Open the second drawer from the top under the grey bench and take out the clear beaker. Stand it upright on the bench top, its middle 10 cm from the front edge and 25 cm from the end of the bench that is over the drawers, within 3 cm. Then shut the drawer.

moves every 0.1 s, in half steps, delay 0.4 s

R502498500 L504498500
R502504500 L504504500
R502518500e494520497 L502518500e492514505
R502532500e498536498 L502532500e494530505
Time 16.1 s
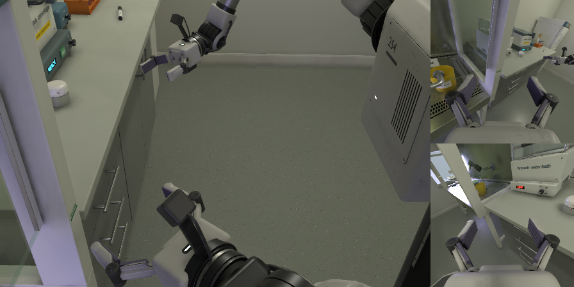C536 R465622494433517428429516569096e542545540 L477592340430515570568483571096e564534265

R502534500e500540498 L502534500e498536504
R502524500e498528498 L504524500e496524504
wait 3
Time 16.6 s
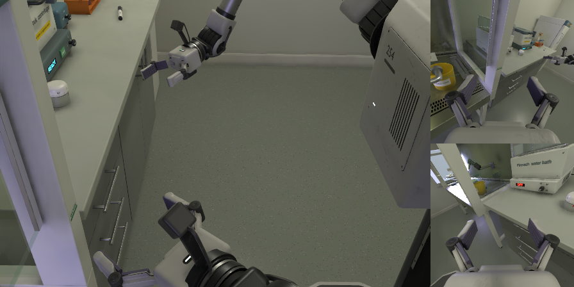C536 R465627494433518428429516569096e541549540 L477597340430515570568483571096e563538265

hold
R492526499515498505460
R484554498529496511460
R478568496537496512460
R478566496537496512460
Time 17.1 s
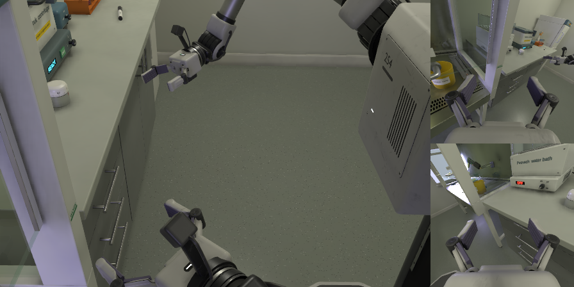C536 R465629494433517428429516569096e542552540 L477599340430515570568483571096e564541265

R482564496539496512476
R482560498537496512500
R482558500537496512500
R482558498537496512500 L502498500
R482558498537496512500
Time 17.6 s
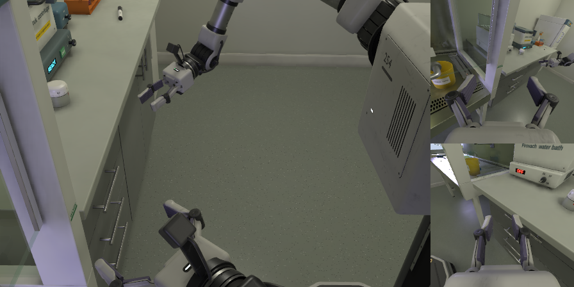C536 R460643494434530431426491567031e532556533 L477599340430515570568483571096e564541265

R480562498537496512500
R478570498537498512500
R474578499537498512500
R474580497539496512500
R474576497537496512500
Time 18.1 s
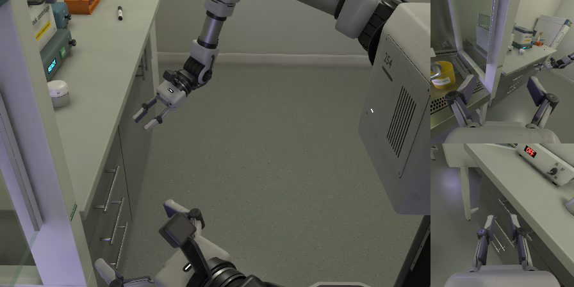C536 R454659493432544441426462556030e522562524 L477599340430515570568483571096e564541265

R476572498537496512500 L504498500
R478568500537498512500
R480564500540498514500
R480564498540496514500
R478564498537496512500
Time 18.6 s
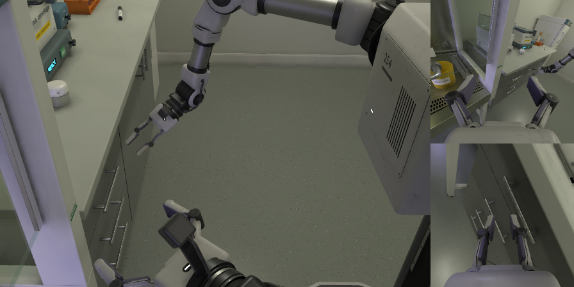C536 R447679492429553454430438536030e512575512 L477599340430515570568483571096e564541265

R478564500535498513500
R478562500527500509500
R482558498517500504500
R488536499
hold
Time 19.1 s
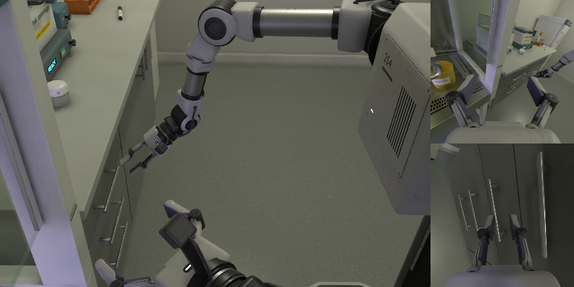C536 R441697492424558470437423509030e508590500 L477599340430515570568483571096e564542264

R500498502
R502498502
hold
R486512499
R459538492
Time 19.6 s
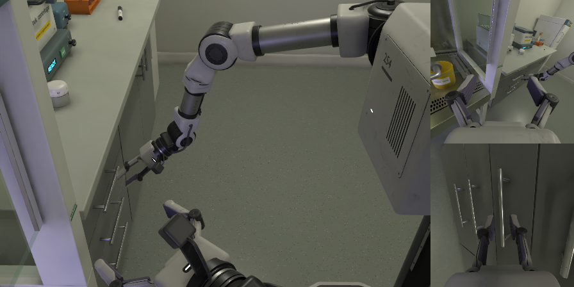C536 R437707491423558475440420501030e508602494 L477599340430515570568483571096e564542264

R446550487500500502500
R452542487
R471522493
R488506497
hold
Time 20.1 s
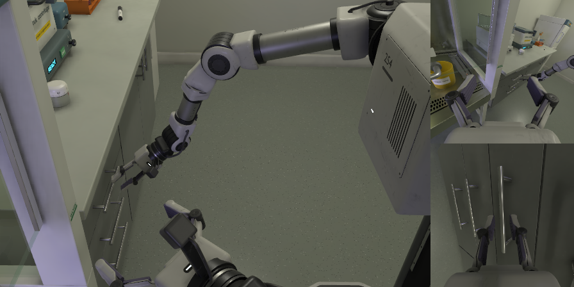C536 R432712490423558475440420501030e509608492 L477599340430515570568483571096e564542264

hold
R504498500500500500470
hold
R502498500
hold
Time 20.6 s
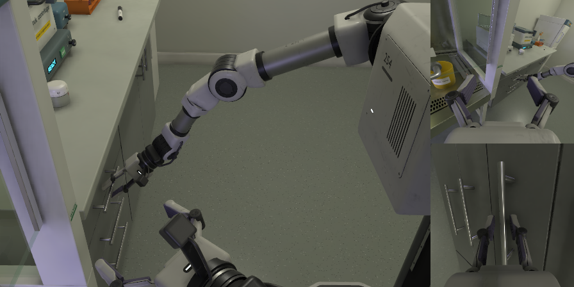C536 R426717489422558476440420501030e513621489 L477599340430515570568483571096e564542264

hold
hold
R518502500
R542502500
R576502499
R610502497
